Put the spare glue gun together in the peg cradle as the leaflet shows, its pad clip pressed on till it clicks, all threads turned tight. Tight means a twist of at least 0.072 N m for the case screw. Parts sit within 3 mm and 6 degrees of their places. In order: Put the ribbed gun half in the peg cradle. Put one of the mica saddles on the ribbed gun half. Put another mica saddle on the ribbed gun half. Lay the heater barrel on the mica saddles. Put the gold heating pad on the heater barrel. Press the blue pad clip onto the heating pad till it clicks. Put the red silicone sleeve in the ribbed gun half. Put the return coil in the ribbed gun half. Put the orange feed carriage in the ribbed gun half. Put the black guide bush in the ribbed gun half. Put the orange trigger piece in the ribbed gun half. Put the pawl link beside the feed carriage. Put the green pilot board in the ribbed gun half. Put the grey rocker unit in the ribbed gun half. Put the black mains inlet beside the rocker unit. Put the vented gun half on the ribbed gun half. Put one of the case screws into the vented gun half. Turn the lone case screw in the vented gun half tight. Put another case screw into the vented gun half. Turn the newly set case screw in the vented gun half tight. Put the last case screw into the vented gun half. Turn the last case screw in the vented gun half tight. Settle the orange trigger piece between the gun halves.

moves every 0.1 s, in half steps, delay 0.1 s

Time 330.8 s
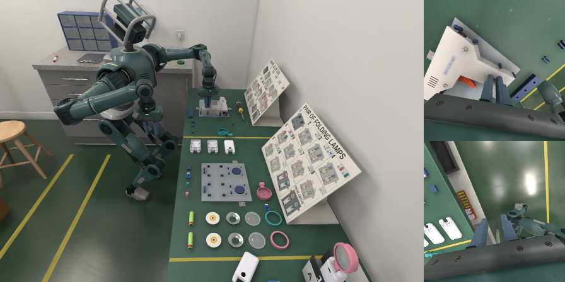C537 R438645453501600501400501506029e366611439 L499662548499600500407499463008e487602622

hold
hold
L500500500500498500510
L500500500500500500507
L500500500500500500500
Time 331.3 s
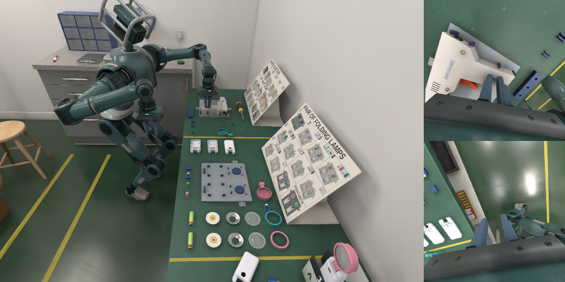C537 R438645453501600501400501506029e366612439 L499662548500600500406500467015e487601622

hold
L500500500500492500500
L500500500500456500500
L500500500500418500500
L500500500500400500500e498488499
